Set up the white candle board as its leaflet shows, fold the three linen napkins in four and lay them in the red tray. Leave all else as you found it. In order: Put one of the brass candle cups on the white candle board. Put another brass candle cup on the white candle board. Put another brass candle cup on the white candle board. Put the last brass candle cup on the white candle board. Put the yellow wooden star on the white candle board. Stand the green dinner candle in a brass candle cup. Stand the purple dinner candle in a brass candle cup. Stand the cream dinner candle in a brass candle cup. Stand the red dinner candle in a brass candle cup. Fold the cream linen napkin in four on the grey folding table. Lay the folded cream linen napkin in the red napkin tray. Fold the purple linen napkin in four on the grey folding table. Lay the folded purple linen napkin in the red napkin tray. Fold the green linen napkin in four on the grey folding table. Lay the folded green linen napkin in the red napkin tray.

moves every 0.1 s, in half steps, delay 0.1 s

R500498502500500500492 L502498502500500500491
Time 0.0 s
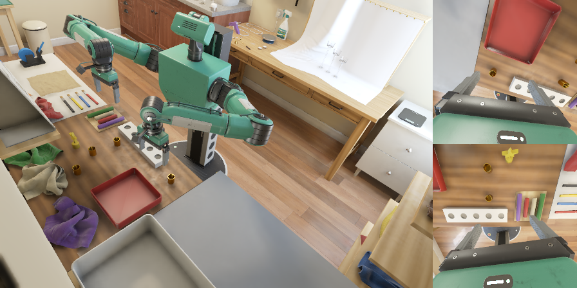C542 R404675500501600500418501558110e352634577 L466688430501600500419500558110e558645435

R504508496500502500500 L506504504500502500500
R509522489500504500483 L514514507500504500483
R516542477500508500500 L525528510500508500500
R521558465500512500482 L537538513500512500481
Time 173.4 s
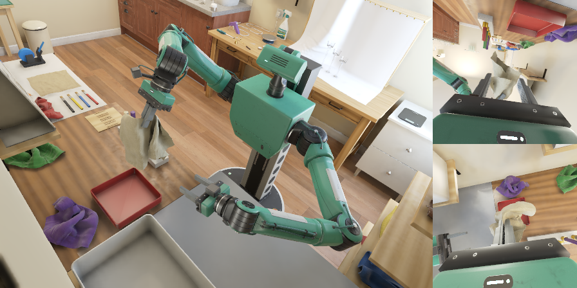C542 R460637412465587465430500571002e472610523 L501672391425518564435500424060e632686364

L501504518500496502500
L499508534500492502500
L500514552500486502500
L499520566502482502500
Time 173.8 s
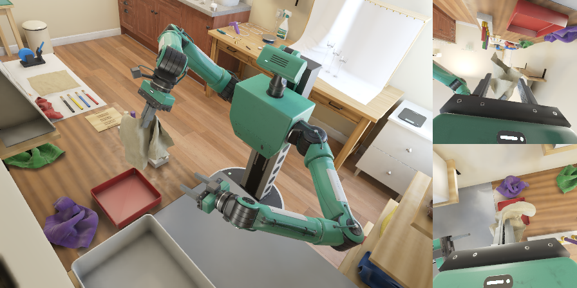C542 R460637412465587465430500571002e472610523 L501674395422517560439500421060e634686364

L500524574502480502500
L494524578502480502500
L477520572500484502500
L459514565500490502500
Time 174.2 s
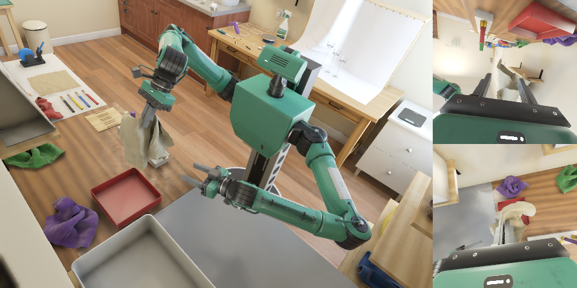C542 R460637412465587465430500571002e472610523 L500679411414515548451500413060e638683364

L450508552
L451504536
L460500523
L475500516
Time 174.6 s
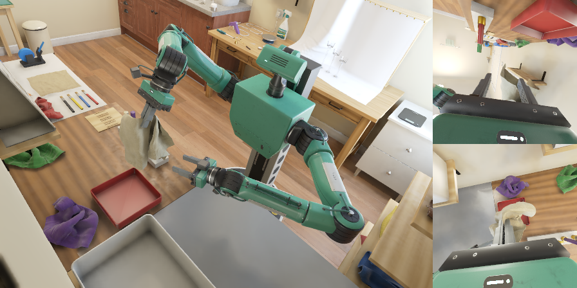C542 R460637412465587465430500571002e472610523 L490682421412514546454500411060e626672363

L489498509
hold
hold
hold
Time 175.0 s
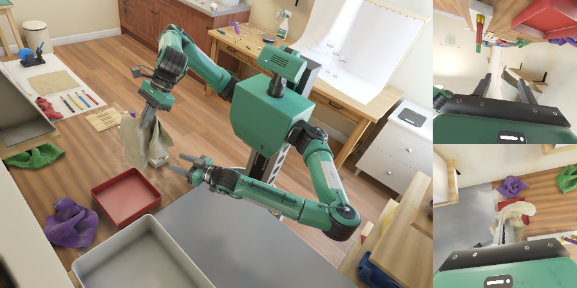C542 R460637412465587465430500571002e472610523 L487682422412514546454500411060e622669363

hold
hold
hold
hold
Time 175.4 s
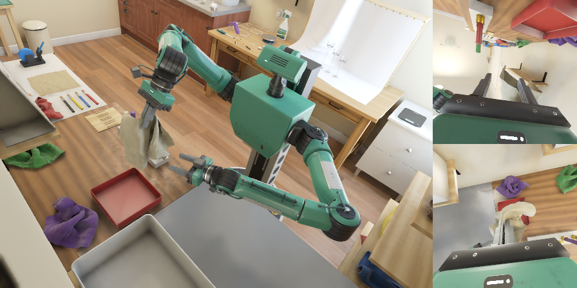C542 R460637412465587465430500571002e472610523 L487682422412514546454500411060e622669363

hold
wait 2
L493500508
L485502513
L476504520
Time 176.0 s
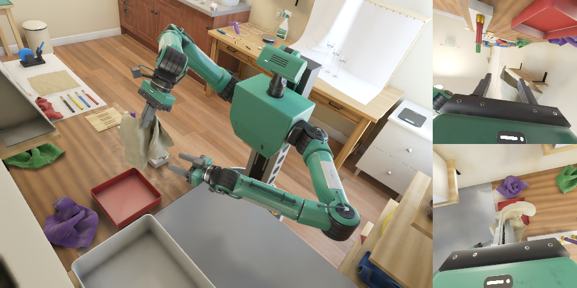C542 R460637412465587465430500571002e472610523 L486682423412514546454500411060e622669364

L472506524
L468506526
L466504524
L468502520
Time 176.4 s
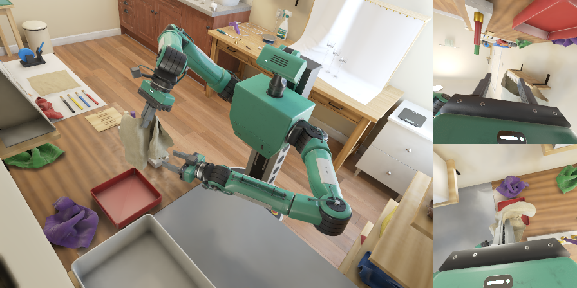C542 R460637412465587465430500571002e472610523 L479684427412514546454500411060e614664365

L475502516
L481502513
L489502509
L496498506
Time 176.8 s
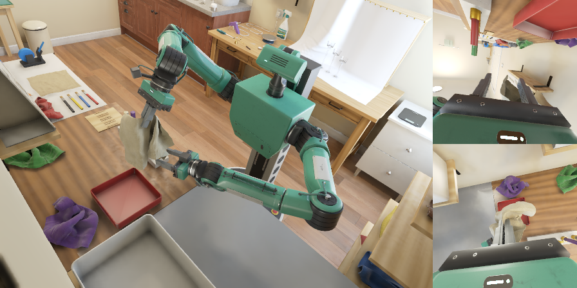C542 R460637412465587465430500571002e472610523 L474685430412514546454500411060e606661367

hold
hold
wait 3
L504498504
hold
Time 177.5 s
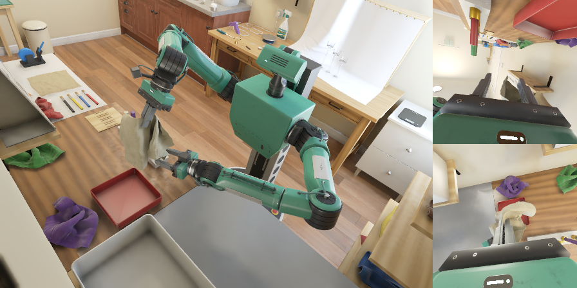C542 R460637412465587465430500571002e472610523 L474684430412514546454500411060e605661367

hold
hold
L502498502500500500460
L502498502500500502460
L502498504500500502460
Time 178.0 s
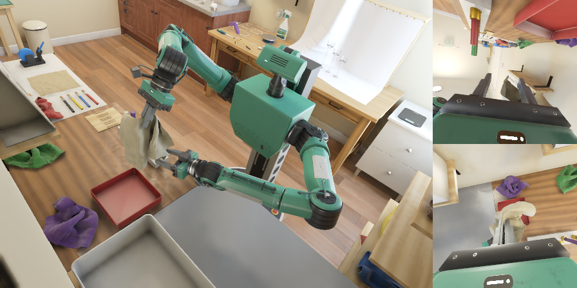C542 R460637412465587465430500571002e472610523 L474684430412514546454500411060e606660367

L500498504500500500461
hold
L502498502
hold
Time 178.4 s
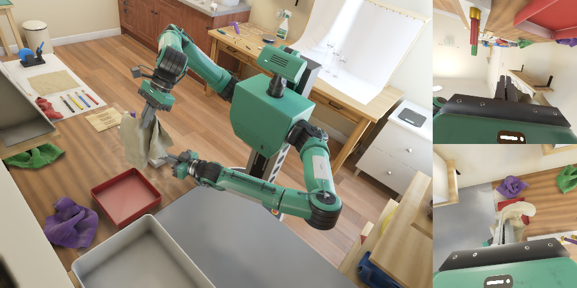C542 R460637412465587465430500571002e472610523 L474684430412514546454500411002e605661367

hold
hold
hold
hold
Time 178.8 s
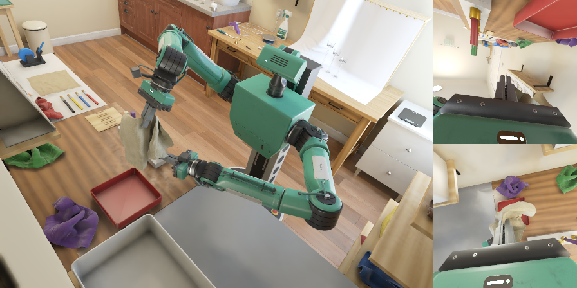C542 R460637412465587465430500571002e472610523 L474684430412514546454500411002e606661367

hold
R502492502e498496496 L502492504e498506498
R502480502e498484496 L502480504e498494498
R502466502e498470496 L502466502e498478500
R502454504e500462494 L502454502e498466500
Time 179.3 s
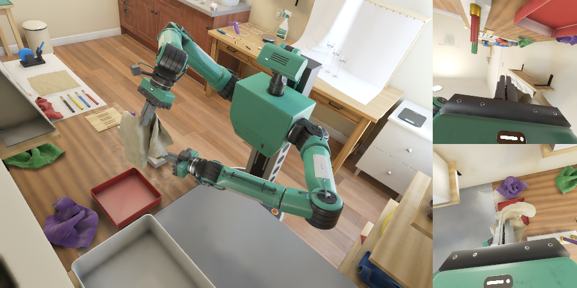C542 R460634412465587465430500571002e472608523 L474681430412514546454500411002e606659367

R502446504e503458492 L502446502e498458500
R502448502e503458492 L502448504e498460500
R502454502e500460494 L500454504e496466500
R500458502e498462494 L500458502e496470500
